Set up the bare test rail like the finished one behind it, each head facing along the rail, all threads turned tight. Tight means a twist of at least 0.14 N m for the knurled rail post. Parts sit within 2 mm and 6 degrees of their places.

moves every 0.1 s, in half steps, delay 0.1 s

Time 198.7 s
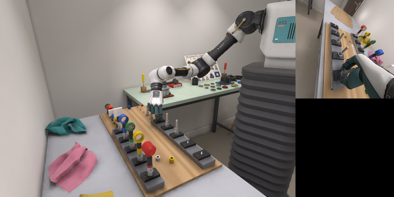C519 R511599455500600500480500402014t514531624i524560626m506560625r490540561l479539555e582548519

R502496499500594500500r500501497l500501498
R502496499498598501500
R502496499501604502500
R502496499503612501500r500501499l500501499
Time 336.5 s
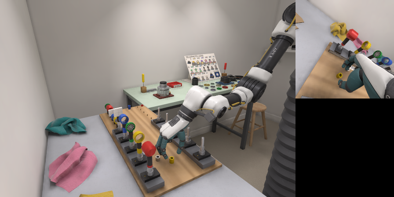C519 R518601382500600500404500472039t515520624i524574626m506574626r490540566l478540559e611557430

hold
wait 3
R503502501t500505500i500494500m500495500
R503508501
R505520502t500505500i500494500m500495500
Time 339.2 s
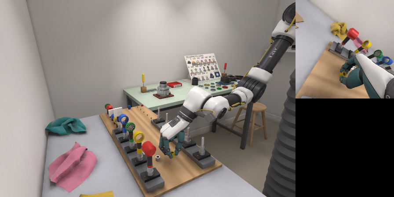C519 R519600382500600500404500472009t515532624i524555626m506557625r490540559l479540553e611558430

R537406534
R553414549r499501499l500501499
R564432560
R565454564
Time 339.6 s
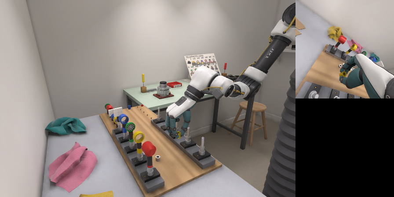C519 R526583390499600500404499472009t515532624i524555626m506557625r490541557l478541552e611558440

R557478554m500493497r500502499
R544492540
R530500524
R517502511
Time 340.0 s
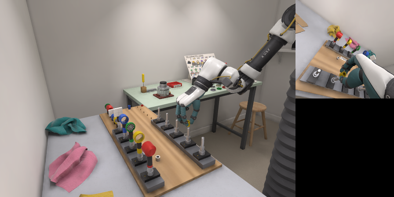C519 R536579399499600500404499472009t515532624i524555626m506557625r490543556l478542551e614557458

R508502504
hold
R503498501
hold
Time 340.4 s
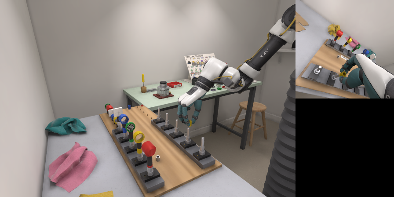C519 R538579401500600500404500472009t515532624i524555626m506557625r490543556l478542551e615557462

hold
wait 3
R501498497
R501498496
hold
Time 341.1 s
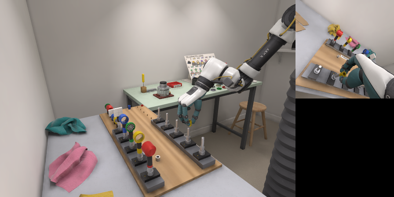C519 R538580401500600500404500472009t515532624i524555626m506557625r490543556l478542551e615557462

hold
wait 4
R502500499
R501504497
R501508497
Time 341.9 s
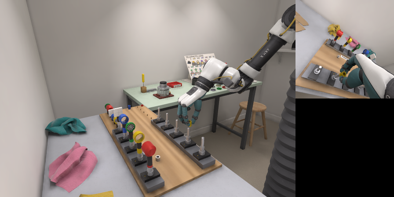C519 R538580401500600500404500472009t515532624i524555626m506557625r490543556l478542551e615557462

R501506496
R501504497
R501504497
R502508499
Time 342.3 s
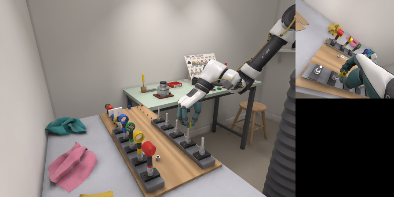C519 R538581400500600500404500472009t515532624i524555626m506557625r490543556l478542551e616558461

R502510499
R502510499
R502510499
R502510499
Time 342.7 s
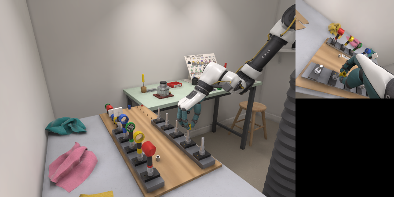C519 R537584401500600500404500472009t515532624i524555626m506557625r490543556l478542551e617558461

R502510499
R502510499
R501508497
R501508497
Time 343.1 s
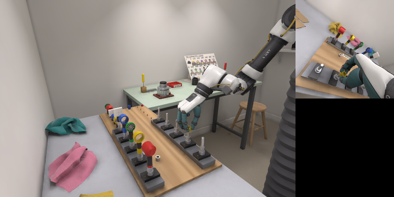C519 R537586401500600500404500472009t515532624i524555626m506557625r490543556l478542551e618559460

R502508499
R504510499
R502510499
R502510499
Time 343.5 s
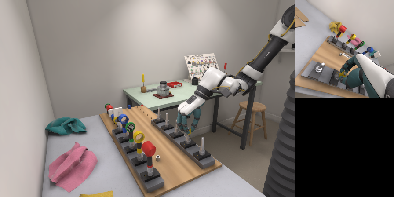C519 R537589401500600500404500472009t515532624i524555626m506557625r490543556l478542551e619559460

R502510499
R502508499
R502506499
R501504497
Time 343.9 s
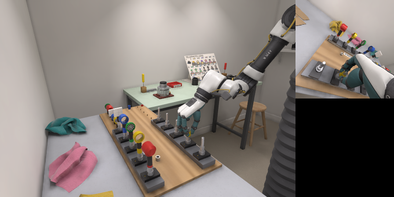C519 R537591401500600500404500472009t515532624i524555626m506557625r490543556l478542551e620560459

hold
hold
hold
Rt500508498i499496499m500496499
Rt500499500i500499500m500499500
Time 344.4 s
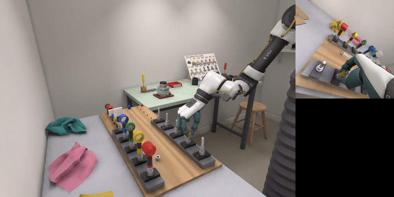C519 R537592401500600500404500472009t515532624i524555626m506557625r490543556l478542551e620560459

Rt500498500i500502500m500502500
R502498499t500496500i500504500m500504500
Rt500491499i501514499m500512499r500499502l500499501
Rt500486499i499518499m500517499r500497503l500498504
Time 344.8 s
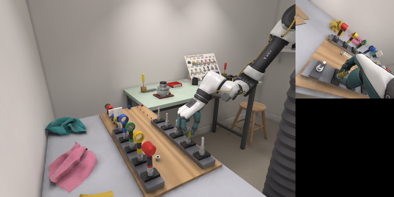C519 R537592400500600500404500472014t515529625i524557626m506559626r490543556l478542551e620560459

Rt500492500m500513500r500499505l500499503
Ri499507500m500506500r500499503l501499505
Rr500501505l501499504
Rr500499505l501499504
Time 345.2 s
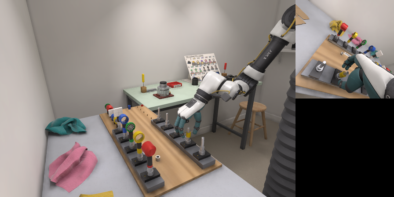C519 R537592401500600500404500472041t515519624i524575625m506575625r490541561l478540556e620560459

Rr500499505
Rr500500502
R502494499r500500501l500500501
R502492499
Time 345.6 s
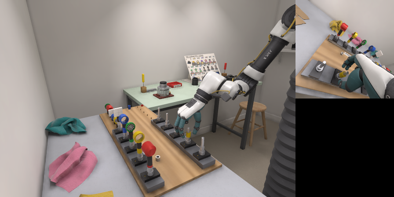C519 R537592401500600500404500472040t515519624i524574625m506574625r490540566l479539559e620560459

R502482499
R502464499
R501448497
R499446496
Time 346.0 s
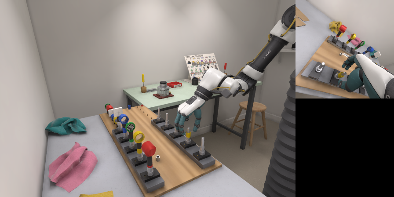C519 R537587401500600500404500472040t515519624i524574625m506574625r490540566l478539560e619559460

R488456489500508500500
R469472483500518500500
R446490472500530500500
R421508462500544500500
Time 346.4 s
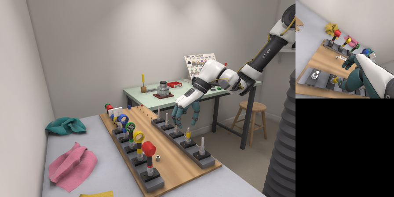C519 R533580399500600500402500479040t515519624i524574625m506574625r490540566l479539560e615558456

R412524455502550499500
R416540455502546499500
R427550462501540502500
R439558471501536502500
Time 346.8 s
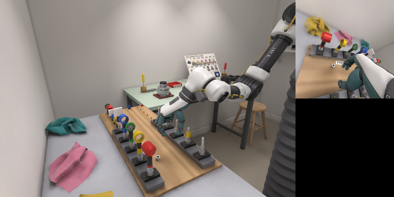C519 R517586390501600500401501510040t515519624i524574625m506574625r490540566l479539560e608556432

R449560476501530502500
R462558484501522502500
R479548488499514503500
R492532494499508503500
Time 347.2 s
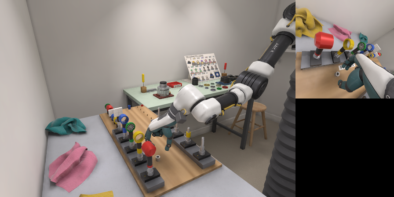C519 R507599386501600500404501529040t515519624i524574625m506574625r490540566l479539560e602548417

R499514496
R500504500501502502500
hold
R502498499
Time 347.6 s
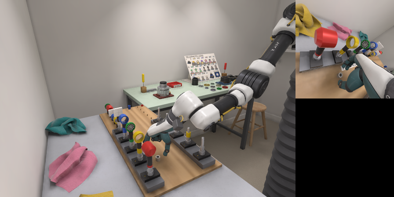C519 R506602385501600500405500531040t515519624i524574625m506574625r490540566l479539560e601546414

hold
hold
R503496501
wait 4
R505494502
hold
hold
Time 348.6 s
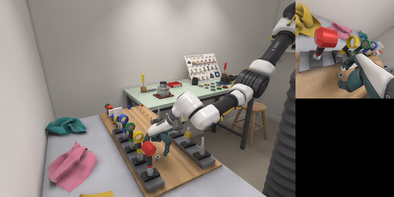C519 R506602385500600500405500532040t515519624i524574625m506574625r490540566l479539560e601546414

hold
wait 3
R502502499t500505500i500496500m500495500
R502508499
R502518499t500505500i500496500
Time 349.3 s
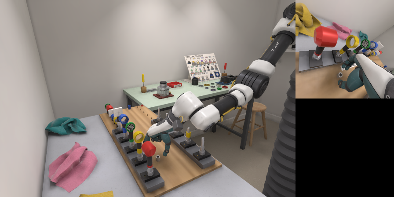C519 R506603386500600500405500532036t515521624i524573625m506572625r490540566l479539560e601547414

R503524501t500504500i500496500m500495500
R504520501t500504500i500496500
R504514501t500504500i500496500m500496500
Rt500504500i500496500m500495500
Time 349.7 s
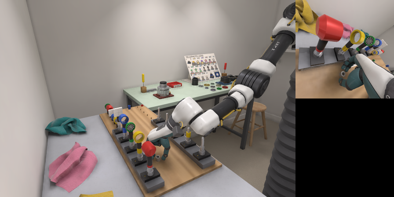C519 R506608386500600500405500531026t515526624i524567625m506567625r490540566l479539560e601546413

Rt500504500i500496500
Rt500504500i500496500m500495500
Rt500504500i500496500m500495500
Rt500504500i500496500m500495500
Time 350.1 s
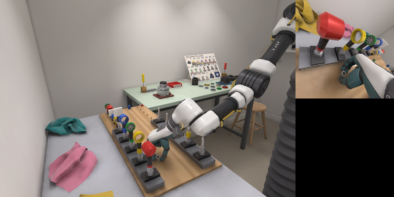C519 R506608386500600500405500531017t515530624i524563625m506562625r490540566l479539560e601546413

Rt500505500i500496500m500495500
Rt500499500i500495500m500501500
Ri500495500
Rt500507498i499498499m500496498
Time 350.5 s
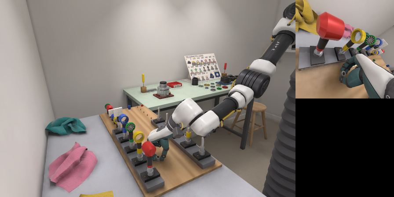C519 R506608386500600500405500531013t515531625i524559626m506560626r490540566l479539560e601546413

Rt501514497i499498499m500493498r500500497l501500497
Rt501511497i499500499m500495498
Ri499497499r500500497
Rt501510497i499495498m499494498r500500497l501500497
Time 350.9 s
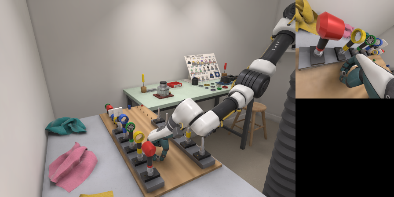C519 R506608386500600500405500532011t515533625i524559626m507559626r490540564l479539558e601546413

R505490502t501511497r500500497
R510478505
R524464513r500500497l500500498
R541448521t500511497l500500498
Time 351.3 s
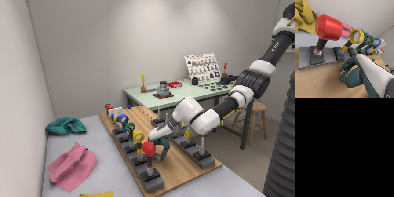C519 R507606386500600500405500532010t516534624i524559625m506558626r490540560l479539555e602547414

R559446530
R570456535t500512496i499494498m500493497r500501498l500501498
R572472536t500514496
R557486529t500515495i499493497m500492496
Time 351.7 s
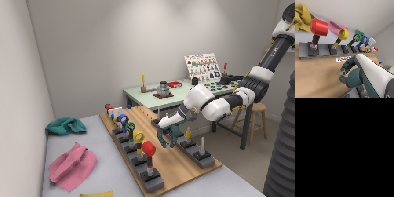C519 R518598392500600500405500532010t516534624i524559625m506558626r491540558l479540552e610556424

R536492519r499501499l500501499
R515496507t500513496i499494498
Rt500510497i499496499m500495497r499501499
R502498499r500502499l500501500
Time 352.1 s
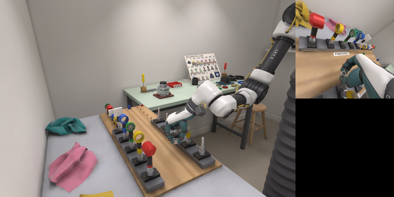C519 R524596396500600500405500532009t515534624i524559625m506558625r490541557l478541551e615560431

hold
Rm500494498
hold
hold
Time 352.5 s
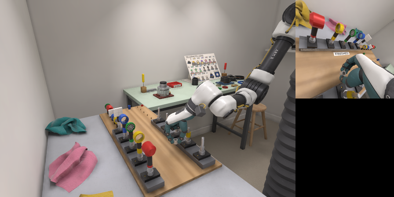C519 R524597396500600500405500532010t515534624i524560625m507559625r490543556l478542551e615560431

B499497501
B497492503
B495485505
B493480507
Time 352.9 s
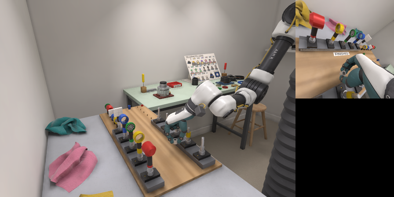C519 R524596396500600501405500531010t515534624i524560625m507559626r490543556l478542551e614560432

B491475509
B490471511
B489466512
B488463513
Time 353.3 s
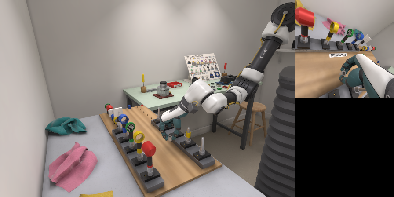C519 R518597402500600500404500528010t515534624i524560625m507559626r490543556l478542551e609560440

B486460514
B485457515
B485455515
B485454516
